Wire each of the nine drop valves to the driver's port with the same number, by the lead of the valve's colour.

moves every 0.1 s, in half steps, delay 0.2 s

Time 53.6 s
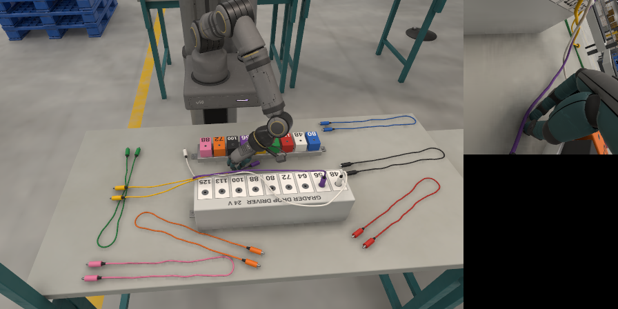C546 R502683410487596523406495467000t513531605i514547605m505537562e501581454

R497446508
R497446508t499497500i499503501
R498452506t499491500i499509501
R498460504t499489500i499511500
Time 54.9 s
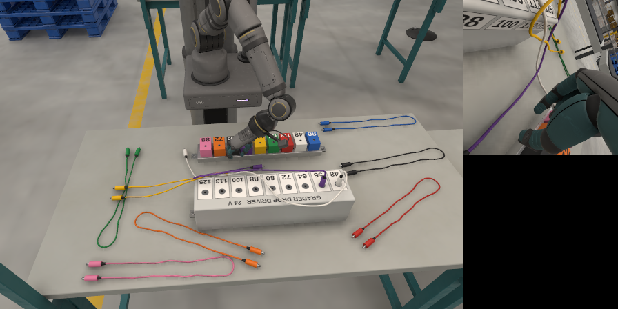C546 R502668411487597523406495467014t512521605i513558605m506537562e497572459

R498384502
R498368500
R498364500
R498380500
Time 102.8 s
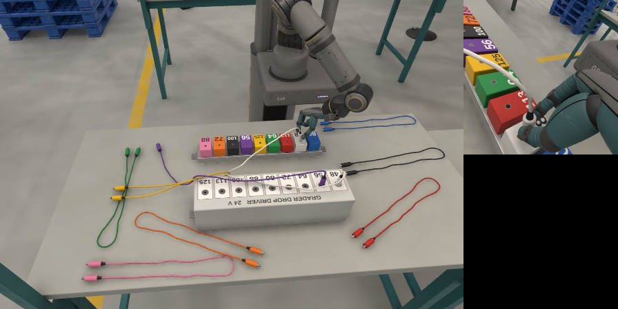C546 R554665432471594482444499583006t516524605i515545606m506538553e538575460

R502500500t498516495i502482492
R498500498t498518494i501482491
R494500496
R492500493
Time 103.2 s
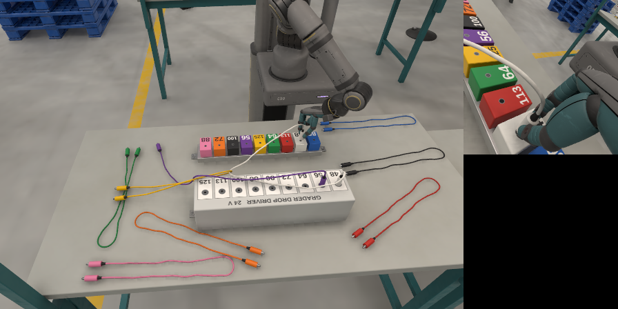C546 R555665433477596485444499583005t516524605i514544605m506538553e537575461

hold
R496502496
R498506500t499515496i503485494
R500508500t498509497i502490496
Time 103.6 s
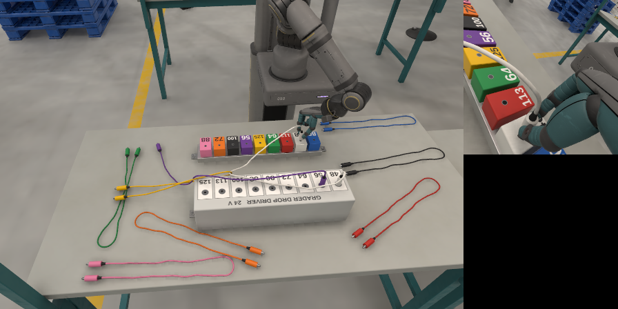C546 R555665432477596485444499583005t515524605i514544605m506538553e536575461

Rt498511497i502488495
R502508500t498513496i503486494
Rt498516495i503485493
Rt498517494i502483492
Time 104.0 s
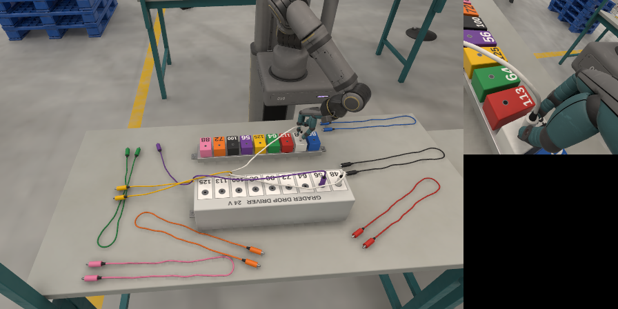C546 R555666432477596485444499583005t515523604i515544605m506538553e536575460

Rt500518495i499483492
Rt502518494
hold
Rt503522493i503480490
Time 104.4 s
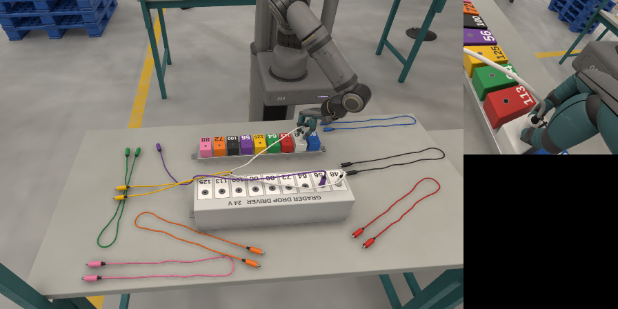C546 R555666432477596485444499583005t512523604i515544605m506538553e536575460

R500506502t504528489i505474485
R500510502t504529488i505473484
R500512502t505530488i506472484
R500514502i506473484
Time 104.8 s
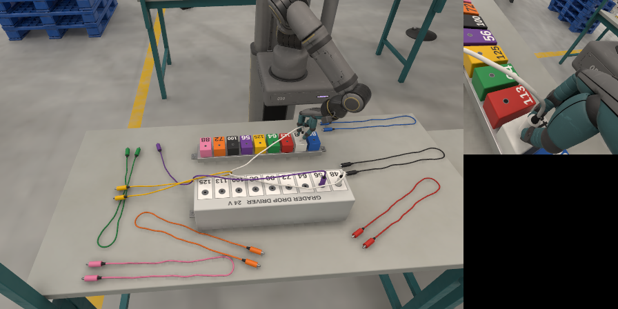C546 R555666432477596485444499583005t512524604i514543605m506538553e536575460

R500516502t505530487
R500516500
R500516500
R500514500
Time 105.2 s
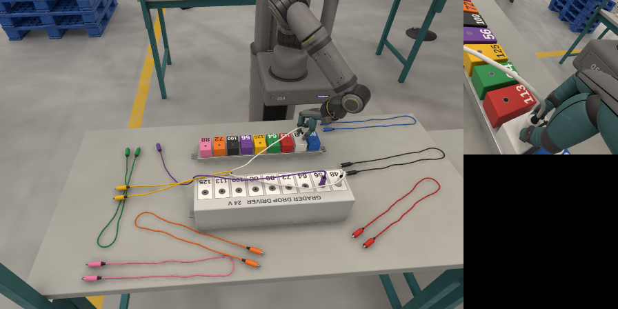C546 R555667432476596485444499583005t513524604i514543605m506538553e537576460

R500514500
hold
hold
R498504500t502523492i504479489
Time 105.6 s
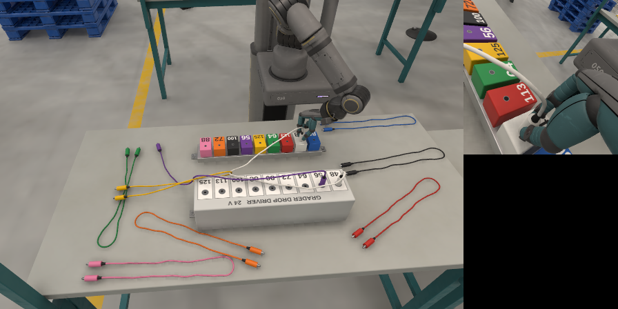C546 R555668432476596485444500583004t513524604i514543605m506538553e537576460

R498498500t500508498i501492497
R498496500t500499500i500501500
R500494500t500499500i500501500
R500482500t501499500i500502500
R494462498i500500499
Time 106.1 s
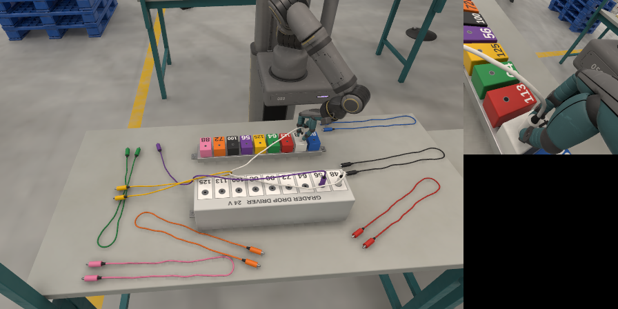C546 R555667432477596485444499583007t513522605i514545606m506538553e537576460

R471440484502496496500t500497499i499503499
R444428470507488492500t500493499i499513499m500500503e471468542
R417438454511478487500t500495500i499513500m500499506e457476541
R400458445517470481500t499499501i499509501m500499504
